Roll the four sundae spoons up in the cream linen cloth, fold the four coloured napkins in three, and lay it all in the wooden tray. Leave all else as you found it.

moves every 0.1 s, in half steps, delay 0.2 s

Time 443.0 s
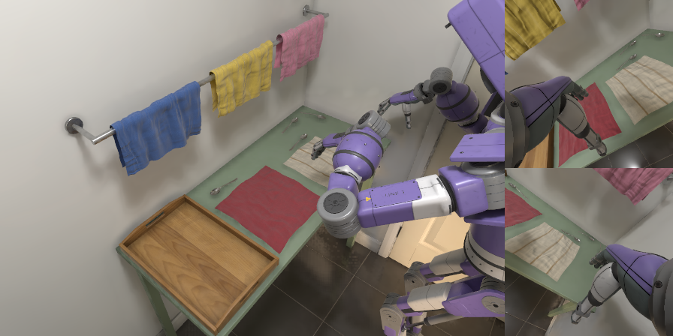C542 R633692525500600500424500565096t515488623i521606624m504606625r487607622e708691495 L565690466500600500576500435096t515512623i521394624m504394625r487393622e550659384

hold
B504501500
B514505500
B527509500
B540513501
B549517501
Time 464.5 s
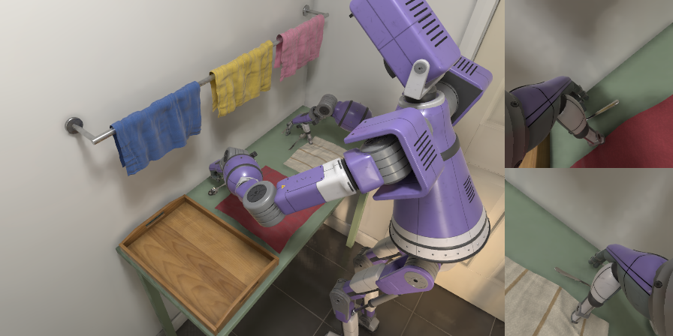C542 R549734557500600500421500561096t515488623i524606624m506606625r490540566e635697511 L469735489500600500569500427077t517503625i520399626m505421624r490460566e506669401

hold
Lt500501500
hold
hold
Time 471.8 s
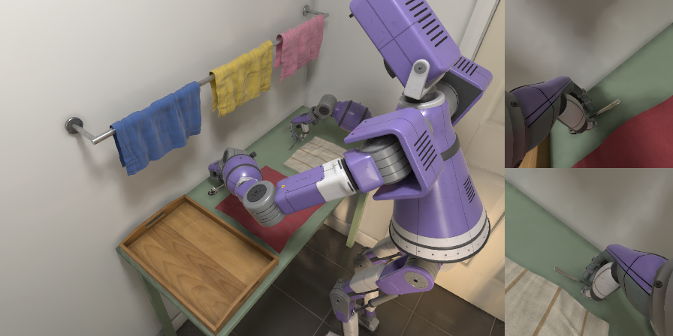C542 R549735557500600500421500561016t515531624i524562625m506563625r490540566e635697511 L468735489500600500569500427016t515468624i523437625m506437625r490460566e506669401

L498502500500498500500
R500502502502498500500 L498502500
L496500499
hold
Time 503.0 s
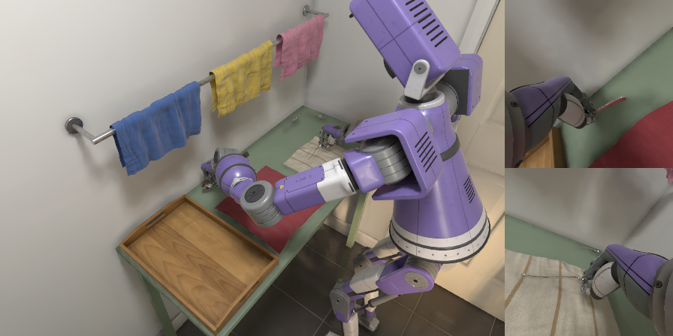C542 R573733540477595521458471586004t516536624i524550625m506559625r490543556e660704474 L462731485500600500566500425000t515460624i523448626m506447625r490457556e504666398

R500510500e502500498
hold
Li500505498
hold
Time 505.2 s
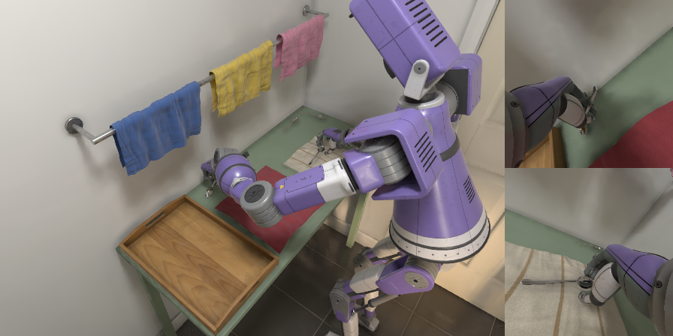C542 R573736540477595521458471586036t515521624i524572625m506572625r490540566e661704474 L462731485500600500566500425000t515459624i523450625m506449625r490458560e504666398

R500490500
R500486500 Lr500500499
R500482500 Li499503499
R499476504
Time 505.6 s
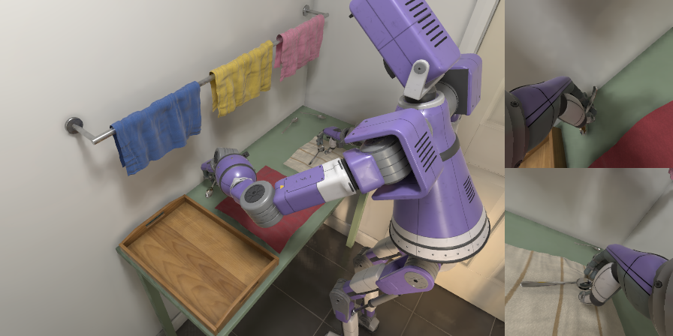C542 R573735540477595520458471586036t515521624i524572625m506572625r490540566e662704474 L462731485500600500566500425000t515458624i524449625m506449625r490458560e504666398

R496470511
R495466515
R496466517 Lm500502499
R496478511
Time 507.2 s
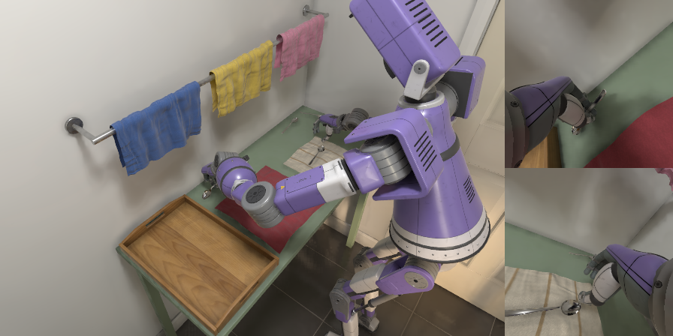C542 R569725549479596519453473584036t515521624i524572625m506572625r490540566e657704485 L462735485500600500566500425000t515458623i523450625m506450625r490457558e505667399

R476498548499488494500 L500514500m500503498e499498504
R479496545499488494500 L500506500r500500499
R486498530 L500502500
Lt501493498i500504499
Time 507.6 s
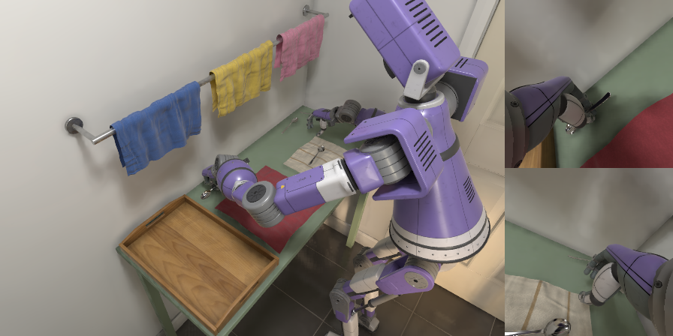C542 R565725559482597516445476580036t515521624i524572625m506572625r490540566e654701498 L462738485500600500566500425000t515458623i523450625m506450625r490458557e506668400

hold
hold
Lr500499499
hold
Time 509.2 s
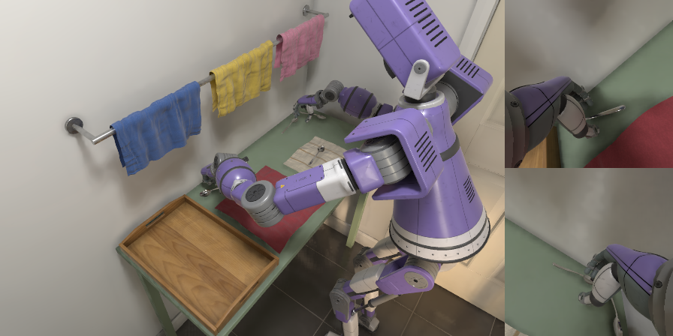C542 R554726585490599510427486567040t515519624i524574625m506574625r490540566e640690522 L461735484500600500566500425042t515482625i524425625m506425626r490460566e505667399

R483514543497490497500 L477498480
R484518532497490497500 L480502482
R487518525498492498500 L485502487
R489520517 L490502490
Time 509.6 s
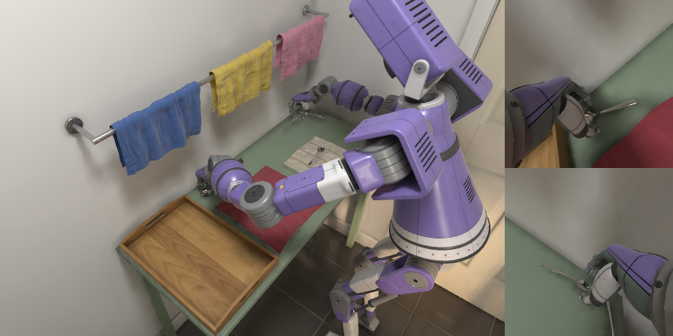C542 R551729595492599506421490560040t515519624i524574625m506574625r490540566e631683529 L457734480500600500566500425042t515482625i524425625m506425626r490460566e504665397

R492518510 L495502495
R495514505
hold
L500500500
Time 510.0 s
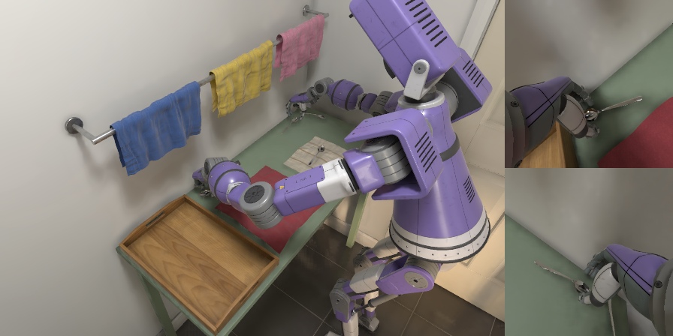C542 R549733598493600505419491558040t515519624i524574625m506574625r490540566e624680530 L455735478500600500566500425042t515482625i524425625m506425626r490460566e504665397

R498502502
Rm500501500
R498500500500500498500
Rm500502501
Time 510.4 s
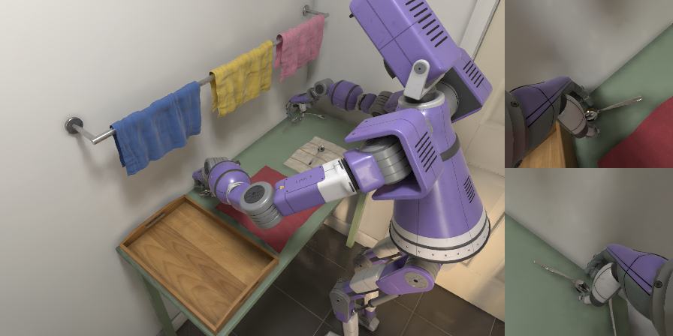C542 R549734599492600506419490558039t515519624i524574625m506573625r490540566e624680530 L455735478500600500566500425042t515482625i524425625m506425626r490460566e504665397

hold
Rt500501500i500499500m501500500 L498500500500502500500t500496500i500501500m500502500
R500500500500500500500t501506500i499496500m500497499r500500499 L496500501500504500500t501492499i500503500m500504499r500500498
R500500498500500502500t501509499i499495499m500495498r500500497 L493502504502508502500t500497500i500501500m500501500r500500499
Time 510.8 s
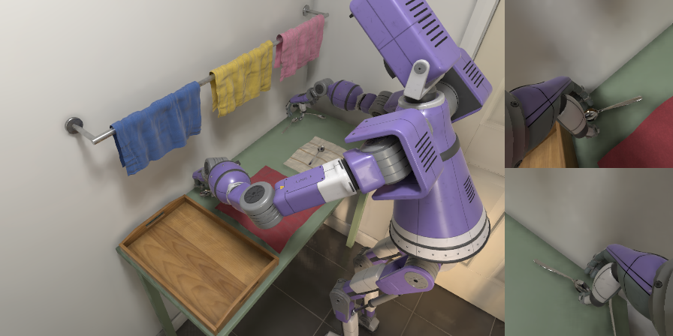C542 R549734599493600506419491558040t515519624i524574625m506574626r490540566e624680530 L455735478500600500566500425042t515482625i524425625m506425626r490460566e504665397

R501502496i499496499 L491502504502514502500t500501500i500501500m500501500
R503502495500500502500t499497501i500502500m500502501r500500501 L488500503503518503500r500500501
R503504495502500502500m500503501 L488500503505518503500
R503504497502500502500 L490502502505516503500
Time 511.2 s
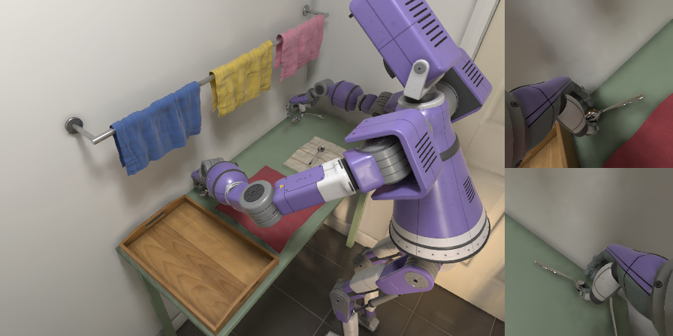C542 R549734598492599506419490558027t516527623i523569625m506569624r490540563e624681530 L453735479499600501560501420037t515478624i524427625m506427625r490460565e504665398

R502504498500500502500t500498500 L494502501503514503500
R502506500500500502500 L498506500502510502500
R500510500 L500508498
R500512500 L500510500
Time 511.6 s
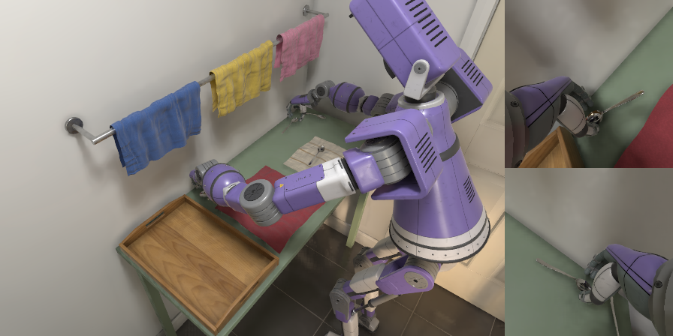C542 R549735597490599507420488558036t515521625i523572625m506572625r490540566e626682529 L451736479497600504550505413037t515479624i524427625m506428625r490460566e504665399

R498512500 L500512500
R498510500 L502510500
R498508500 L500506500
L500504500
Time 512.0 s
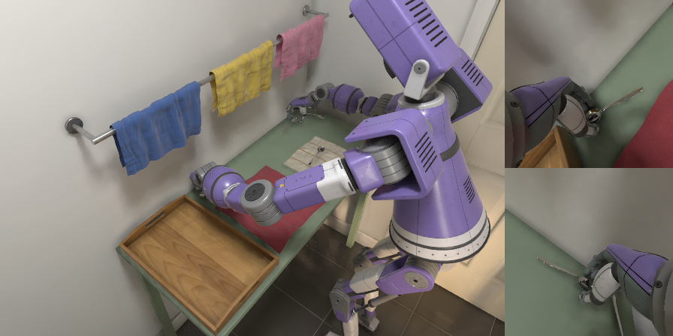C542 R549737598490599507420488558036t515521624i523572625m506572625r490540566e625682529 L451738479497600504549505413037t515479624i524427625m506428625r490460566e504666399

hold
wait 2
Rt500505500i500496500m500495500 Lt500495500i500505500m500505500
hold
Rt500505500i500496500m500495500 Lt500495500i500505500m500505500
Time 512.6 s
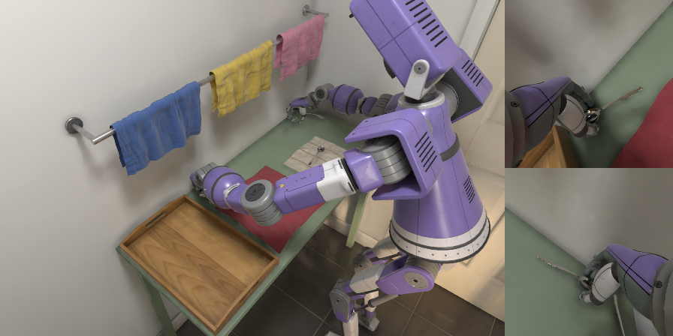C542 R549738598490599507420488558036t515521624i523572625m506572625r490540566e625682529 L451738479497600505549505413037t515479624i524427625m506428625r490460566e505666400

Rt500504500i500496500m500495500 Lt500495500i500505500m500505500
Rt500504500i500496500m500495500 Lt500495500i500505500m500505500
Rt500499500i500496500m500501500 Lt500495500i500505500m500505500
Rt500499500i500495500m500501500 Lt500501500i500505500m500505500
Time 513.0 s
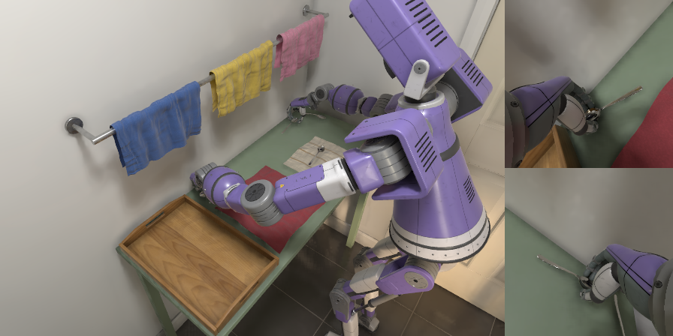C542 R549738598490599507420488558025t515526624i523567625m506566625r490540566e625682529 L451738479497600504549505413025t515474625i524433625m506434625r490460566e505666400

Rt500502500i501500500m500498500 Li500505500m500505500
Rt501508498i500499499m500495499r500500499 Li500506500m500506500
Rt501510498i500498499m500494498r500500497 Li500506500m500506500
Rt500509498i499497499 Li500506500m500506500
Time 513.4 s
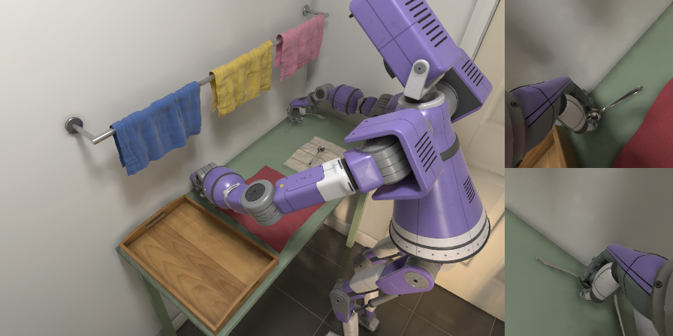C542 R549738598490599507420488558023t515526625i524563625m506566626r490540566e625682529 L451738479497600504549505413017t515472625i524440626m506440626r490460566e505666400

Rr500500497 Li500506500m500506500
Ri500498500m500498500r500500497 Lt500494499i499502499m500502499
Lt501488498i499504498m500503498r500500498
Rt500498502i501499501m500498502r500500505 Lt501487497i499504498m500503497r500500497
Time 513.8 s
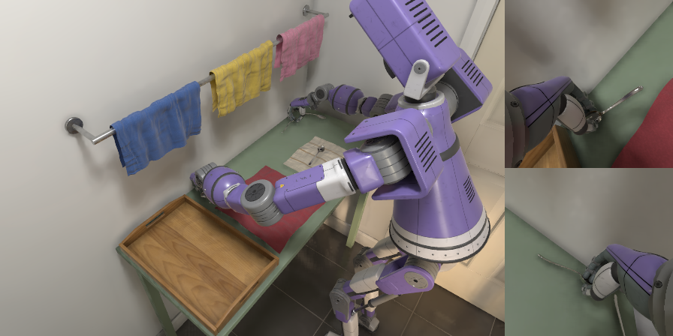C542 R549738598490599507420488558009t515537622i523561624m506560624r490540563e625682529 L451738479497600504549505413011t515473625i524447626m506447626r490460566e505666400

Ri500498501m500498501 Lr500500497
Rt500500502i500497501m500502501 Lt500495499m500503499r500500497
Rt500504500i500496500 Lr500500497
Rt500505500i500494500 Li499503499r500500497
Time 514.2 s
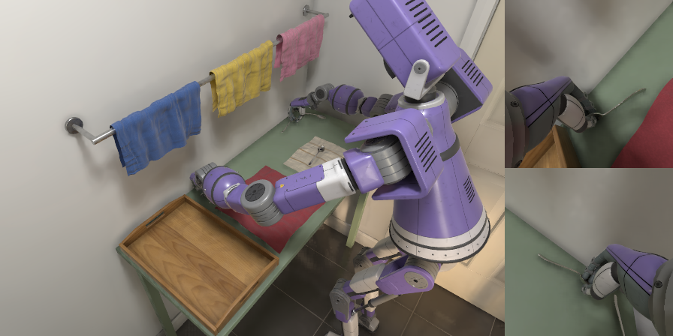C542 R549738598490599507420488558009t515535624i524560625m506558625r490540565e625682529 L451738479497600504549505413000t516465623i523450625m506449624r490460563e505666400

Rt500502500i500499500m500499500 Lt500495499i499504499m499504499r500499497
Rt500504499i499497499m500497499r500500499 Lr500499497
Rt501507497i499496498m500496498r500500497
Lt500493498r500499498
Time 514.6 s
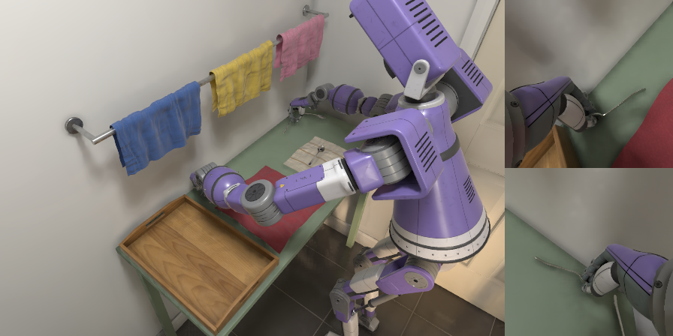C542 R549738598490599507420487558006t515537625i524556626m506560626r490540566e625682529 L451738479497600505549505413000t515465624i523450625m506450624r490460560e505666400

Rt501507498i499495498m500495499r500500497
Rt501508498i499494498r500500497
Rr500500497 Lr500499499
Rr500500497
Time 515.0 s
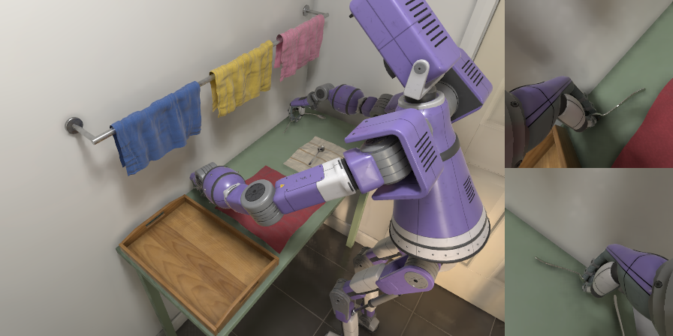C542 R549738598490599508420487558003t515539624i524556625m507559625r490540563e625682529 L451738479497600505549505413000t515465624i523450625m506451625r490458557e505666400

hold
Rr500501497
hold
hold
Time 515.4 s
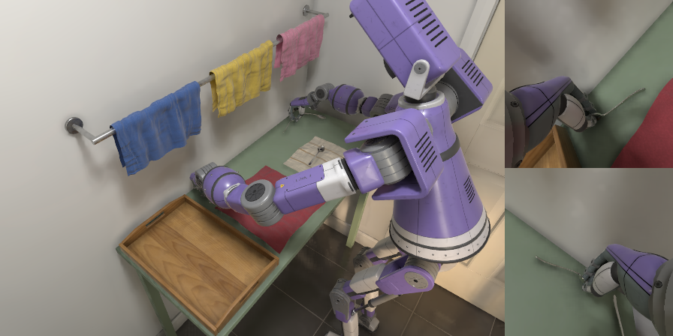C542 R549737598490599508420487558002t515539624i524555625m507558625r490540559e625682529 L451738479497600505549505413000t515465624i523450625m506451625r490457556e505666400

R500500500r500501498 L500498500
R500496500 L500492500
R502488498 L500486500
R502482498 L500480500
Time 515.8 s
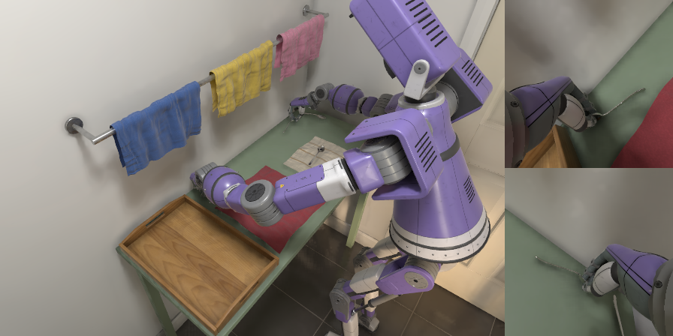C542 R549737598490599508420487558001t515540624i524555625m507558625r490542556e625682529 L451738479497600504549505413000t515465624i523450625m506451625r490457556e505666400

R502478500 L502478498
R504478499 L503478497
R505480497 L503480497
R505480495 L505480497
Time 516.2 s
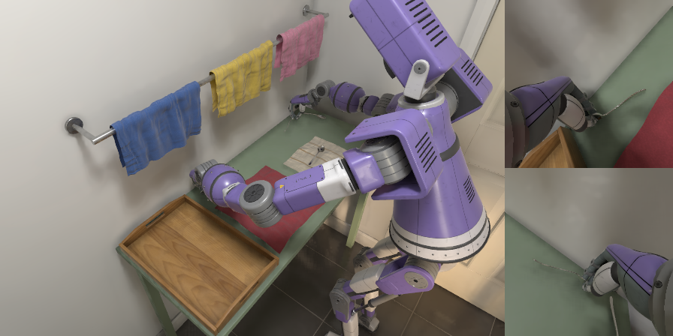C542 R549733597490599507420488558000t515540624i524555625m507557625r490542556e626682529 L451734479497600504549505413000t515465624i523450625m506451625r490457556e504665398

R505480495 L507478494
R507482494 L507480494
R507486494 L505486495
R505490497 L503492497
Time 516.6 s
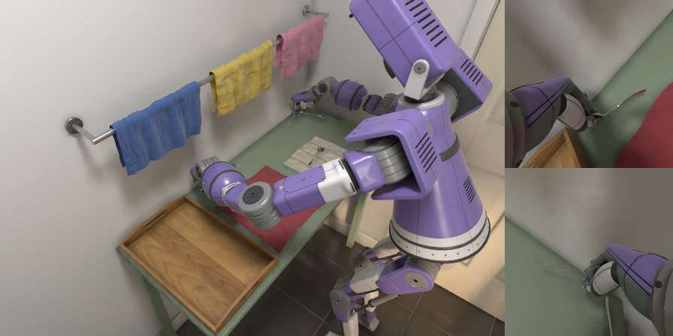C542 R550729596490599508420488558000t515540624i524555625m507557625r490542556e629682529 L453729478497600504549505413000t515465624i523450625m506451625r490457556e503663394

hold
hold
L500500500
Rm499496498r500501500
hold
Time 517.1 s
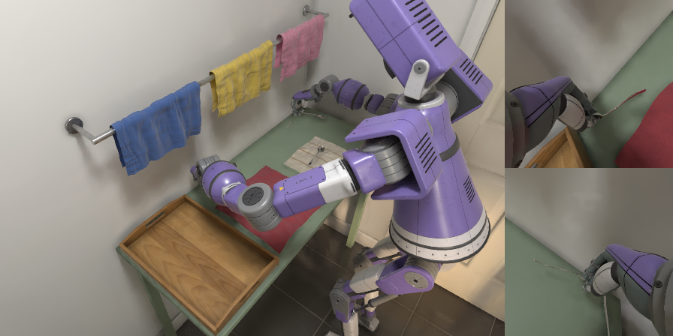C542 R551727596490599507420488558000t515540624i524555625m507557625r490542556e631682530 L453728477497600504549505413000t515465624i523450625m506451625r490457556e503662392

R501498496 L504498499
R502496491 L510498500500498500500
R508494482500502502500 L519496502500496498500
R512492473502502502500 L529494504498496498500
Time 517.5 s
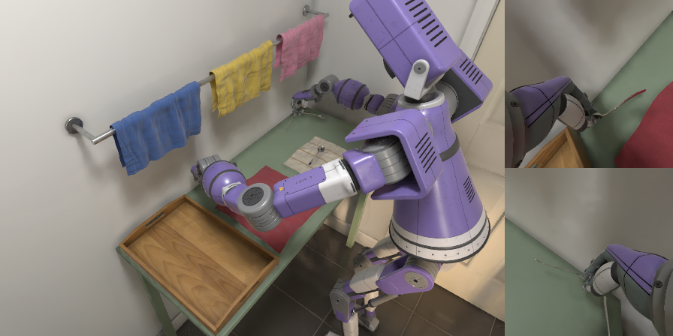C542 R551727595490599507420488558000t515540624i524555625m506557625r490543556e631682529 L454728477497600505549505413000t515465624i523450625m506451625r490457556e503662392

R517490464502504502500 L538492506498494500500
R519488455503504503500 L548492506498492498500
R521488448503504503500 L553492507498490498500
R523490446503504503500 L555492508498490498500
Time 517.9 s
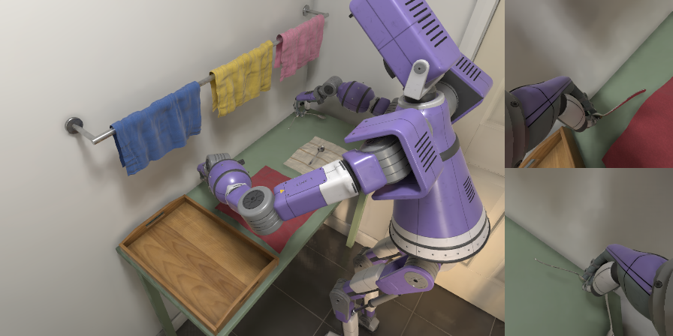C542 R554725588489599509421485560000t515540624i524555625m506557625r490543556e637685527 L461726478498600503553504415000t515465624i523450625m506451625r490457556e503662390

R523492446503504505500 L558492512497492497500i499505498m500504498
R523494446503504503500 L558494512497492497500
R523496444503506503500 L558496514498490498500e503506503
R523498444503506503500 L558498512498490498500
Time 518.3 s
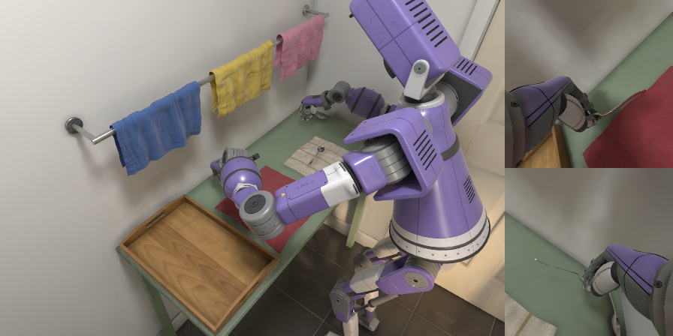C542 R558723577486598512424481562000t515540624i524555625m506557625r490543556e647690521 L473724480499600501559502419000t515465624i523451625m506451625r490457556e504664387

R523502444503504503500 L556498512497490497500
R524504440503504503500 L556500514495488495500
R525506435503504505500 L557500516495488495500
R527508435503504505500 L556500514495488495500
